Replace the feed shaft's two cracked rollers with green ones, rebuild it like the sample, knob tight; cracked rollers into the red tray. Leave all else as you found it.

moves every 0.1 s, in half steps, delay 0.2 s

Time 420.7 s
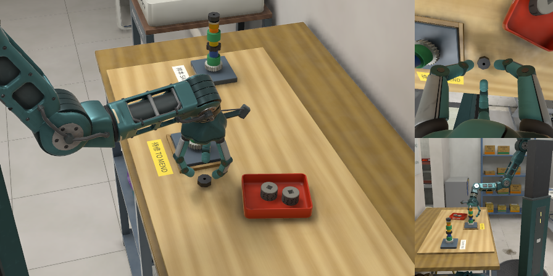C537 R499723513500600500489500401045t500469653i527515653m473515653e440656465

hold
R500506500t500503499i497498499m503498499
R500514500t500506498i493496497m507496497
R500524500t500502499i498499499m502499499
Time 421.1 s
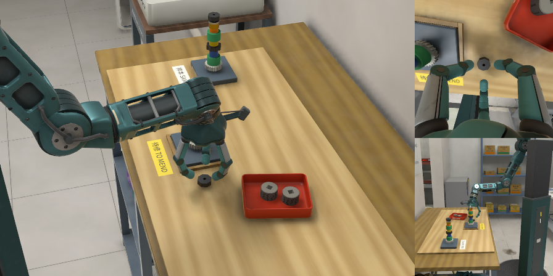C537 R499724513500600500489500401044t500470652i526515652m474515652e440656465

R502530500t500499501i501501501m499501501
R500526500
R500516500
hold
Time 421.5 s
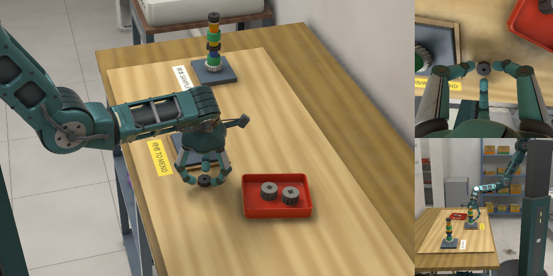C537 R499730513500600500489500401040t500471653i525514652m475514652e441656465

R500502500
Rt500503500i498499500m502499500
Rt500505500i496498500m504498500
Rt500505500m504497500
Rt500505500i496498500m504497500
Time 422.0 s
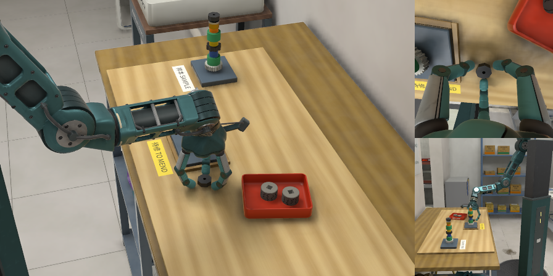C537 R499731513500600500489500401037t500474653i524514652m477513652e441655465

Rt500505500i496498500m504497500
Rt500505500i496498500m504497500
Rt500501500i499500500m501499500
R500500500t500504498i495497498m505497498
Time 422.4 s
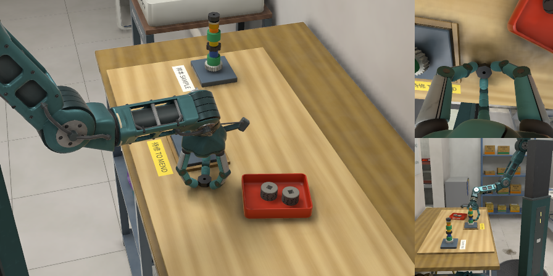C537 R499730513500600500489500401028t500479653i520512653m480511653e441655465

Rt500506497i492496496m508496496
hold
hold
R500486500500496500500
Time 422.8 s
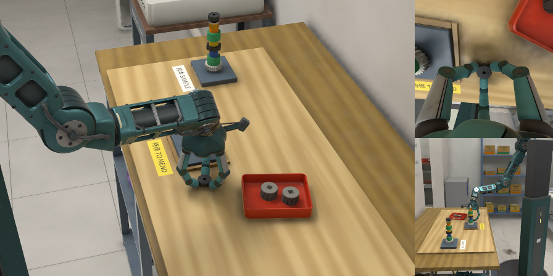C537 R499731513500600500489500401026t500479653i519511652m481511652e441655465

R500468500500490500500
R500442500500482500500
R500420502500476500500
R499406506500470500500
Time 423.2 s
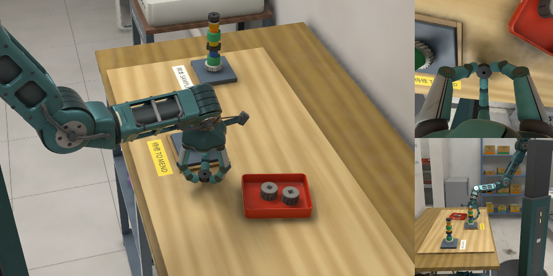C537 R499721514501600500500500400026t500479653i519511652m481511652e441656465

R498402510500464502500
R499408514500462502500
R498416518500462502500
R496426524500462502500
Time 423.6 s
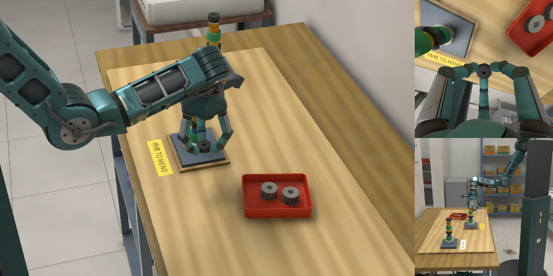C537 R499703515501600500523500403026t500479653i519511652m481511652e445653467

R495436528500464502500
R495446530500464500500
R494454534500462500500
R493464537500462502500
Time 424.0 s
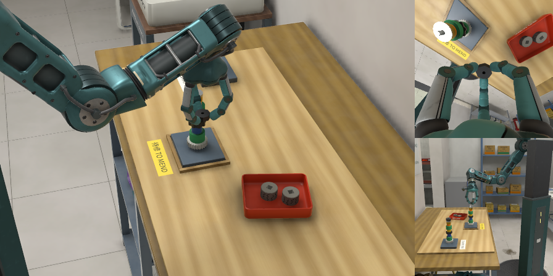C537 R498688521501600500549500413026t500479653i519511652m481511652e452648473

R494472542500464502500
R493480546500464500500
R492486550500464500500
R493494548500466500500
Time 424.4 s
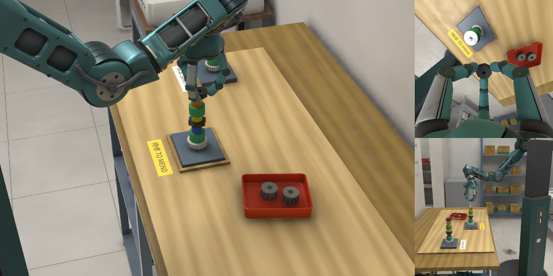C537 R497682530500600500572500431026t500479653i519511652m481511652e457640481

R492498543500470500500
R493500531500478500500
R495500519500486500500
R498500510i494496498m506496497
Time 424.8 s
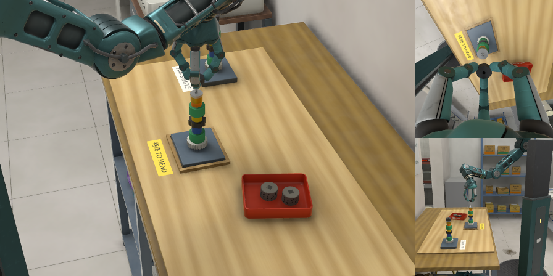C537 R495681540500600500586500448026t500479653i519511652m481511652e459632489

hold
R500500498
hold
hold
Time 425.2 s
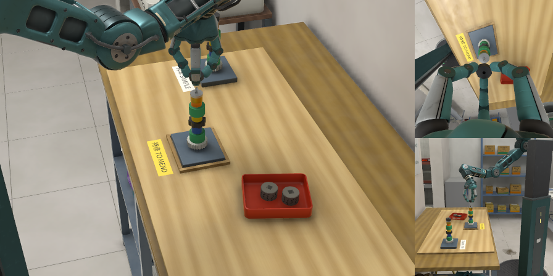C537 R495681541500600500587500451026t500479653i519511653m481511652e460631490

hold
R500508502
R501514506
R500518508
R500520508
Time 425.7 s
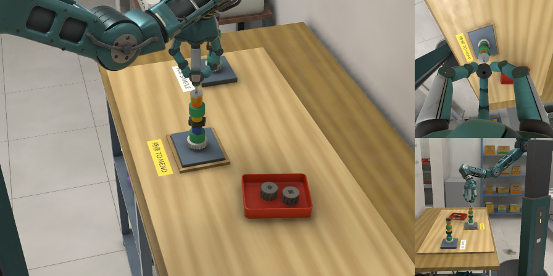C537 R495683541500600500587500450026t500479653i519511653m481511652e460631491

R501518506
R500514502
R500510500
R500510500
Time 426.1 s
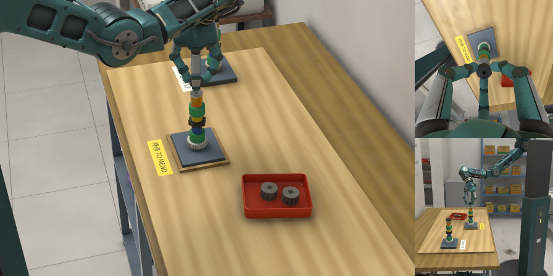C537 R495686543500600500587500451026t500479653i519511653m481511652e460630491

R500510500
R500508500
R500506500
hold
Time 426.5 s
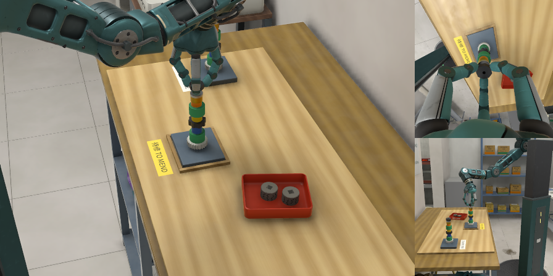C537 R495688543500600500587500451026t500479653i519511653m481511652e460630491

hold
R500500500500528500500t500509496i490493495m510493495
R500500500500558500500t500511495i488492493m513492493
R500500500500570500500i488492493m513491493
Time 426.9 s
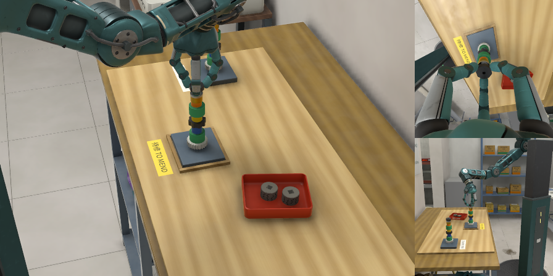C537 R495689543500600500586500448026t500479652i519511652m481511652e459632490

R500500500500572500500i488492494m513492494
R500500500500572498500i488492494m513492494
R500500500500570498500
R500500500500570500500
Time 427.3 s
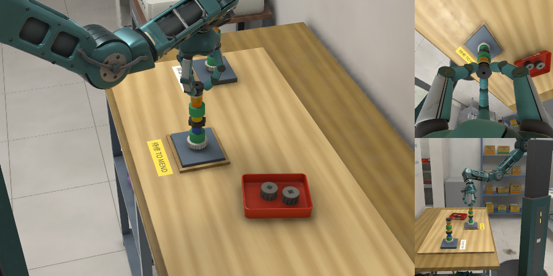C537 R495689543500600500548500412025t500480652i518511652m482511652e452641485

R500500500500570500500
R498500500500570498500
R498500500500570498500
R500500500500570500500
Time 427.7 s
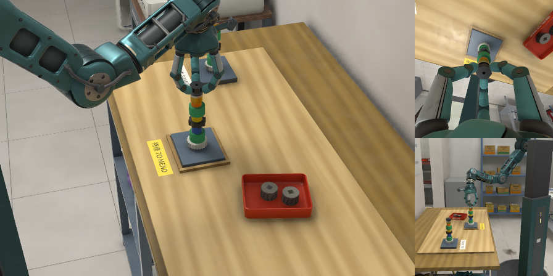C537 R495689543500600500489500401025t500480652i518511652m482511652e446647482

R500500500500564500500t500508497i491494496m509494496
R500500500500542500500t500503499i497498499m503498499
Rt500499500i501500500m499500500
Rt500499500
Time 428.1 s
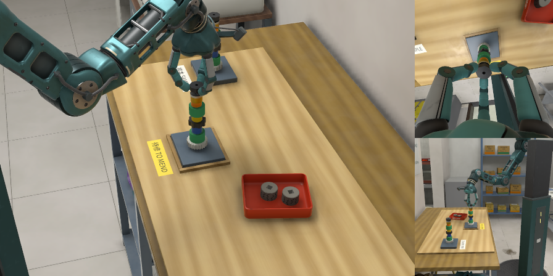C537 R495689543500600500449500414025t500479652i519511652m482511652e441649482

R500500500500500500500t500498500i501501500m499501500
Rt500498500i502501500m498501500
Rt500497500i502501500
hold
R498500500500486500500m499501500
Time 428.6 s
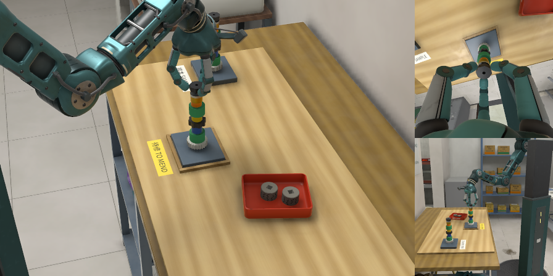C537 R495689543500600500446500416032t500476653i521512652m479512653e441649482

R499500498500446500500t500499500
R500500498500408502500
R502500500500394500500i501500500
R504500501500392500500
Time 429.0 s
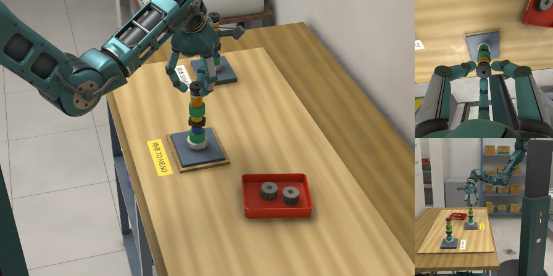C537 R495689543500600499482499402034t500474653i522513652m478513653e445648482

R502500500500392500500
R501498502502392500500
R502498500500392500500
R500498500500396500500t500505500i497498500m504498500
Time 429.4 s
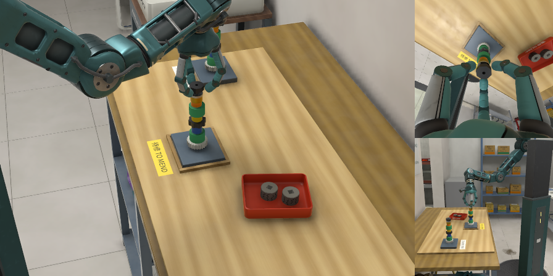C537 R495689543500600500560500420035t500474653i523513652m478513653e455638487

R500500500500406502500i496498500
R501500502500416502500t500502500i498499500m501499500
R500498502500456500500t500504498i495497498m505497498
R499500498500522500500t500507497i492495497m509495496
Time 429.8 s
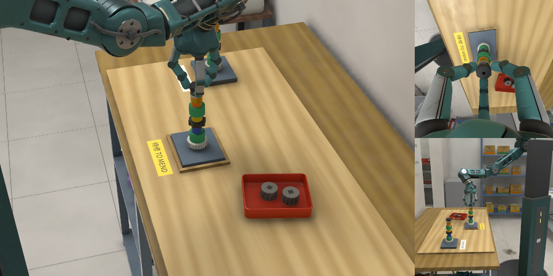C537 R495689543500600500598500480029t500477653i520511652m480511653e463621496

R499502498500566500500t500505498i495497498m507496497
R499500498500588500500t500505498i496498498m508496497
R499500498500602500500t500506498i495497497m508495496
R499500498500606500500i493496497m509495496
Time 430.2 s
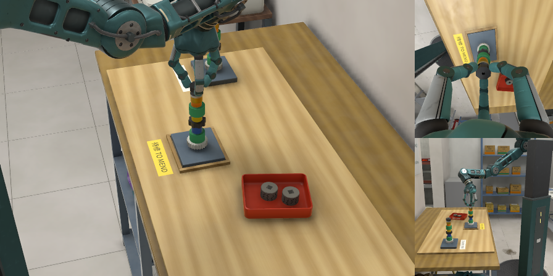C537 R495689543500600500584499445026t500478652i518510652m481511652e459631491

R499500498500608500500t500508497i492496496m510494495
R496500499500608498500i492495496m511494495
R496500499500608498500
R496500499500608498500
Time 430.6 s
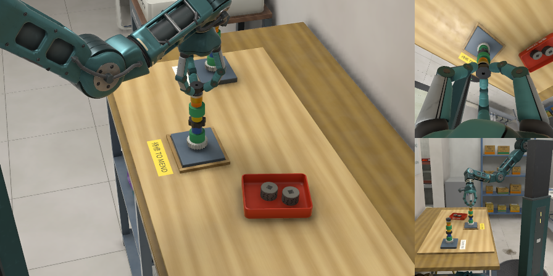C537 R495689543500600499517499402025t500479652i517510651m481511652e449644483

R496500499500606498500t500506497i493496497m509495496
R498500501500572498500t500503499i497498499m504498499
Rt500499500i501500500m499500500
R498500501500470500500
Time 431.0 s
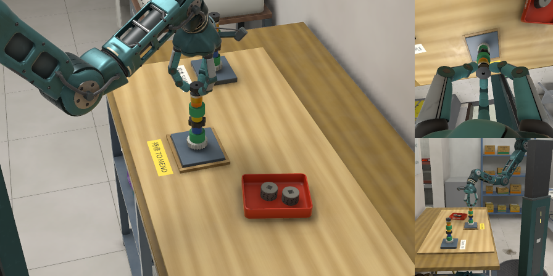C537 R495689543500600500449500414026t500478652i518510651m481511652e442649482

R498500500500420500500t500498500i501501500m498501500
R500502498498396500500t500498500i501501500m498501500
R502500500500392500500m498501500
R501500502502392500500
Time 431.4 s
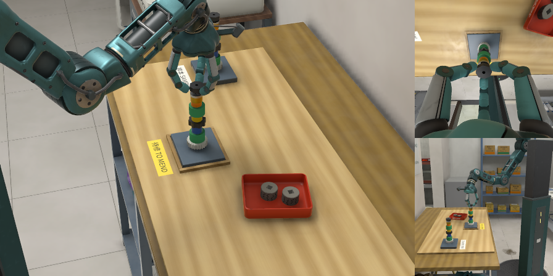C537 R495689542500600499494499400031t500476652i520512652m479512652e446647482

R502498500502392500500i500500499
R502498500500392500500t500499500m499501500
R502500500500394500500t500502500i500500501m501499500
R500500502500402500500t500505500i498499501m504498500
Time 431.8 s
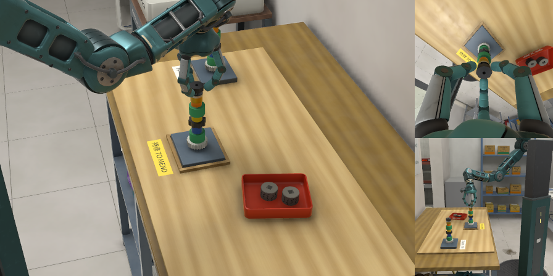C537 R495689543500600500569500428033t500475653i521512651m478513652e456636488

R500498502500412500500
R500498500500434500500t500502499i498499499m502499499
R500500500500494500500t500504497i495497497m506496496
R500500500500552500500t500507496i491495495m511494494
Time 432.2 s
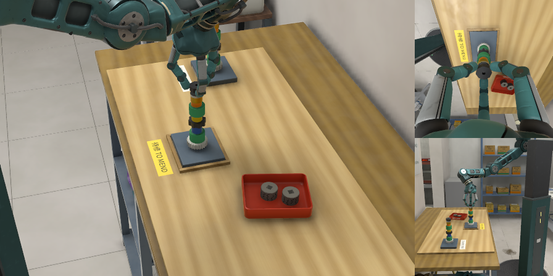C537 R495689543500600500599500484028t500478653i519511652m480512653e464621497

R500500498500582500500t500504498i495497498m508496497
R500500500500596500500i496498499
R498500500500606500500
R498500500500608500500t500505498i495497498m508495496
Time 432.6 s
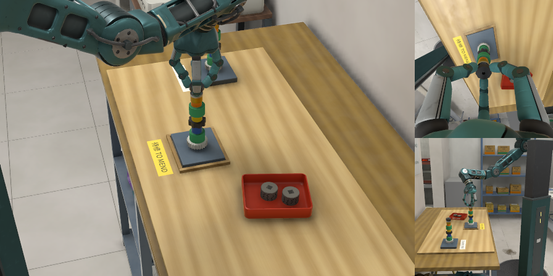C537 R495689543500600499577499436027t500478652i518510651m480511652e458634489

R498500500500608500500t500506498i494497497m509495496
R498500500500608498500i492496496m510494495
R498500500500608498500
R498500500500608500500i493496497
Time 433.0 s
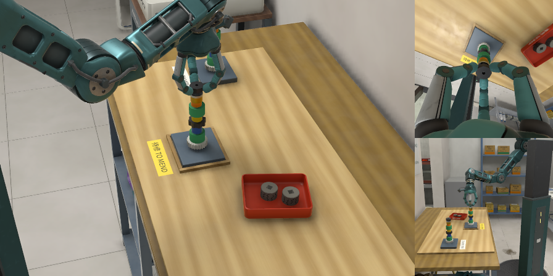C537 R495689543500600499505499400026t500478652i518510651m481511652e448646483

R500498502502586500500t500504499i496498499m505497498
R500498502502546499500t500501500i499500500m501500500
R500500500500494500500t500499500i501500500m499500500
R498500500498438500500t500498500i501501500m499501500
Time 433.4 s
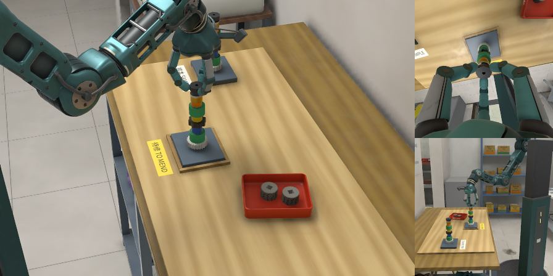C537 R495689543500600501447501415027t500478652i519511652m480511652e441649482

R500500500498402500500
R500500500500392502500m499501500
R500500500500392502500i500500499
R502500500502392500500t500500499
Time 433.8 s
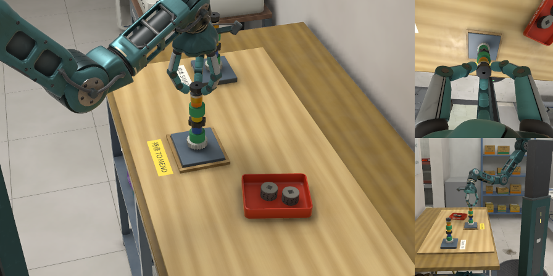C537 R495689543500600499506499400031t500476652i520512652m479512652e448646483

R502500500502392500500
R500498500500392500500
R500498500500398500500t500503501i502501501m503498500
R502500500500408500500t500502501
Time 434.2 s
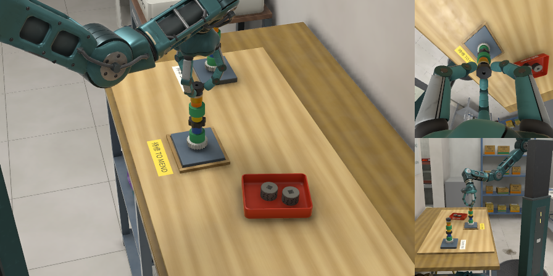C537 R495689543501600500583499445031t500476651i521512651m479512652e458634489

R501500502500420502500t500503501
R500498500500468502500t500501499i497498499m502499499
R498500500500534500500t500504497i493496497m506496496
R499502498500572500500t500507496i489494495m511494494
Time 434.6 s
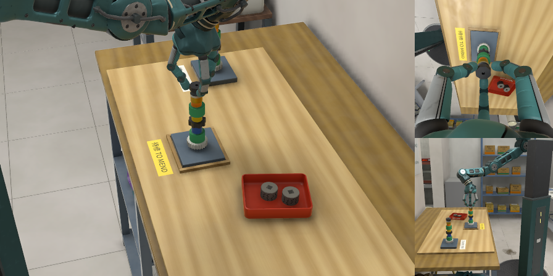C537 R495689543500600500599500483030t500477653i522513652m480511653e464620497

R499500498500592500500i492495497m510494496
R498500500500602500500t500505498i495497498m507496497
R496500499500608500500t500506498i495497498m508495497
R496500499500608500500i494496498m509495496
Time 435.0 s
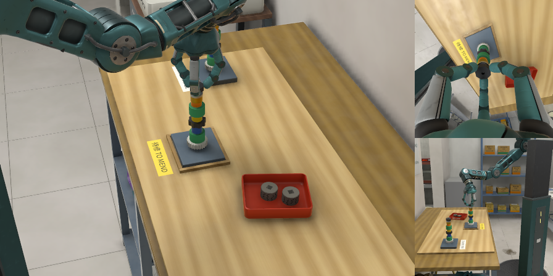C537 R495689543500600500568500427026t500478651i518510651m482511652e457636488

R496500499500608500500i494496497
R498500501500608498500m508495496
R498500501500608498500
R498500501500600498500t500505498i495497498m506496497
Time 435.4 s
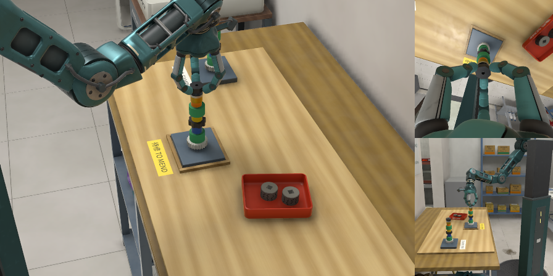C537 R495689542500600500483500402026t500478651i518510651m482511652e446647482

R498500501500564500500t500502499i498499499m502499499
R500500502500524500500t500499500i501500500m499500500
R500500502t500499500m499501500
Rt500498500i501500500
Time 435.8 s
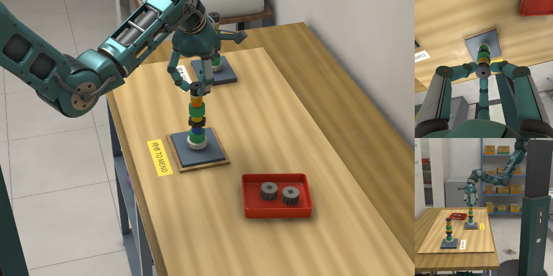C537 R495689543500600501446501416028t500477652i520511651m481511652e441649482

hold
hold
R500500500498454500500
R500500500498408500500
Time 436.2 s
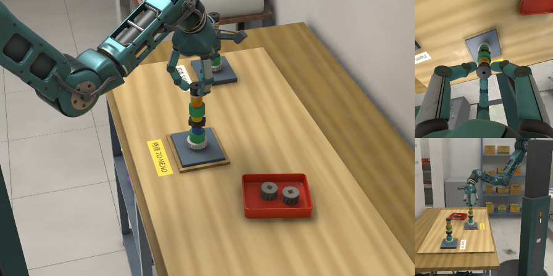C537 R495689543500600501446500416031t500476652i521512651m480511652e441649482

R502500500500392500500i499499499
R502500500500392500500
R502500500500392500500
R500500500501392502500
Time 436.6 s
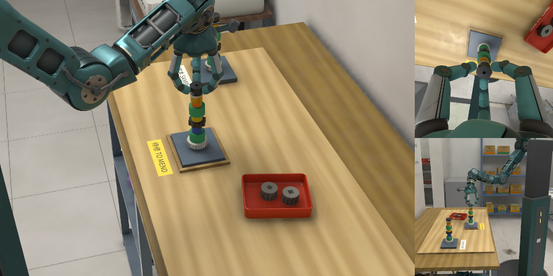C537 R495689543501600499528499404031t500476652i521512651m480511652e449644483

R500500500501392502500
R502498500500394500500t500501501i501501502m501499501
R501498502500406500500t500503501i503502502m499501501
R500500502500418500500t500504501
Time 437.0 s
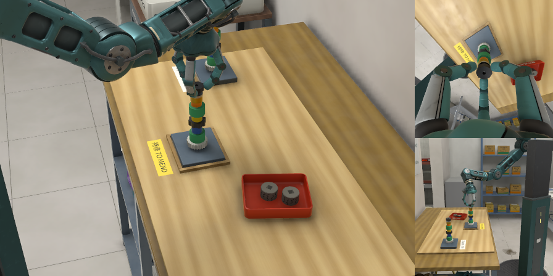C537 R495689543500600500584499446031t500476652i521512651m480511652e459631491

R498500500500442500500t500502499i497498499m504498498
R498500500500500500500t500505497i491495497m509495496
R500500498500554500500t500505497i491495496m510494496
R500500498500580500500t500502499i498499499m505497498
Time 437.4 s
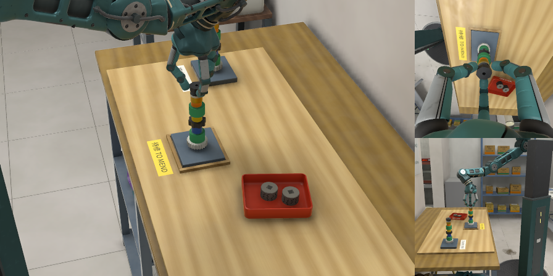C537 R495689543500600500598500479028t500478652i519511651m480511652e463622496

R500498500500596500500t500503499i498499499m505497498
R500498500500604500500t500504499i496498499m506496498
R500500500500608500500t500505498i495497498m507496497
R500500500500608498500t500506497i494496497m508495496
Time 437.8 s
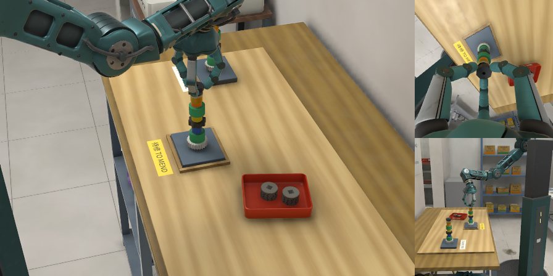C537 R495689543500600499562499421027t500478652i519511651m481511652e455637487

R498500500500608498500t500507497i493495497m509494496
R498500500500608500500m510494495
R498500500500606500500i493495497
R498498500502586499500t500504499i496497498m505497498
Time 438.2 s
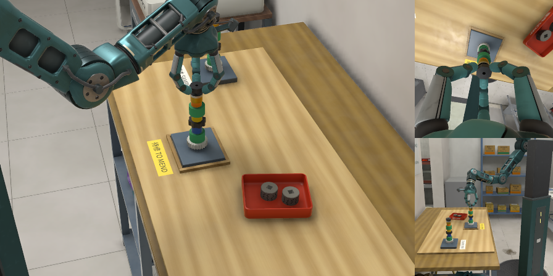C537 R495689543500600499474499403026t500478652i518511651m482511652e445647482

R498498500502546499500t500501500i499500500m501500500
R498498500500494500500t500499500i501500500m499501500
R498500500498438500500t500498500i501501500m499501500
R500500500498404500500m499501500
